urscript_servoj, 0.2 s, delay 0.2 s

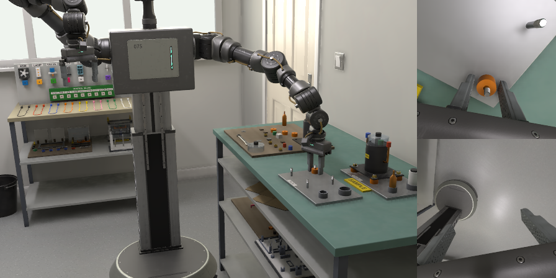R joints -28 139 49 130 -66 36 141, 389 -301 392, 0 0 -100, 50 -87 0, 110. L joints 81 36 -126 35 -57 27 33, 596 549 23, 0 0 -100, -92 -40 0, 40. Torso joints 830. Base. Camera 2225 -220 666, -94 20 -28, 22 98 -3
servoj([-0.4896, 2.4309, 0.8619, 2.2763, -1.1434, 0.6343, 2.4661]) # right
rq_move(0) # right
servoj([1.4145, 0.6280, -2.1995, 0.6159, -1.0013, 0.4777, 0.5814]) # left
rq_move(163) # left
set_torso([0.830])
set_base([0.000, 0.000, 0.0000])

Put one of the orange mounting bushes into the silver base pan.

servoj([-0.4881, 2.4293, 0.8623, 2.2790, -1.1434, 0.6342, 2.4676]) # right
servoj([1.4849, 0.6836, -2.1650, 0.7216, -1.0599, 0.4223, 0.5916]) # left
